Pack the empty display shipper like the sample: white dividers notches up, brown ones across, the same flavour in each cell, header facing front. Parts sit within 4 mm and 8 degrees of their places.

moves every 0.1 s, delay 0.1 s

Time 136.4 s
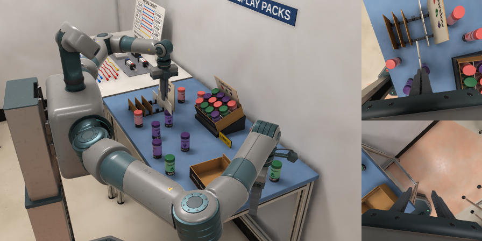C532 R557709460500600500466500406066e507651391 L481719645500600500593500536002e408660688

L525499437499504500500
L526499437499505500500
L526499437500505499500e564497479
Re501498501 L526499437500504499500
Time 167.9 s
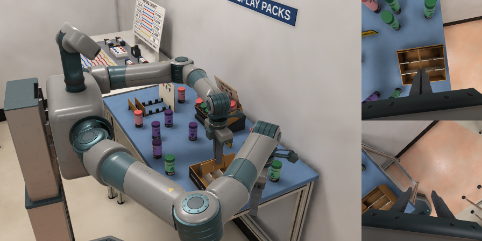C532 R557709460500600500466500406066e507650391 L535725532505600503543501410002e498660608

hold
hold
hold
hold
hold
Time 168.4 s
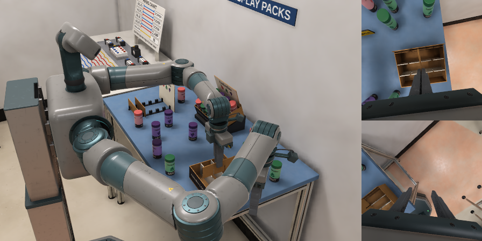C532 R557709460500600500466500406066e507650391 L535727532506600503543501410002e498661608

hold
L498499502
hold
L498499502
hold
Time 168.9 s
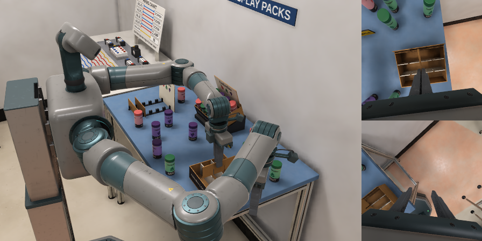C532 R557709460500600500466500406066e507650391 L535727533506600503543501410002e498661609

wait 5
L497502500500500499500
L496506500
L496508500
L497508500499499501500
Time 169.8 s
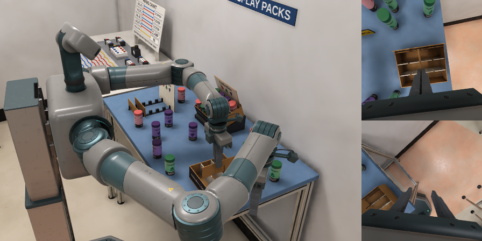C532 R557709460500600500466500406066e507650391 L535729532506600503543500410002e498662609

L498506500498499502500
L498504500498500503500
L499503500498500503500
L499503501498500504500
